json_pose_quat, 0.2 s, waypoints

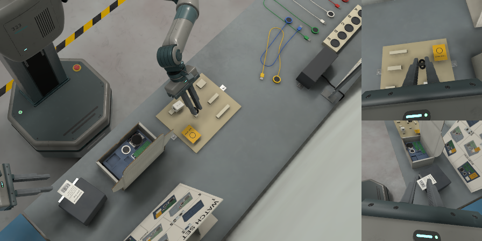R 584 -332 164, 34 66 -67, 89 -46 0, 30. L 727 239 74, 59 3 -81, 4 -100 0, 19. Base. Camera 1005 -297 1395, -20 32 -93, 72 69 8
{"right": {"position": [0.584, -0.332, 0.164], "rotation": [0.211, -0.781, -0.474, -0.346], "gripper": 0.030}, "left": {"position": [0.727, 0.239, 0.074], "rotation": [0.008, -0.951, -0.018, -0.309], "gripper": 0.019}, "base": [0.000, 0.000, 0.000]}

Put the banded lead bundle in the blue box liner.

{"left": {"position": [0.719, 0.186, 0.098], "rotation": [0.008, -0.951, -0.019, -0.309], "gripper": 0.015}}
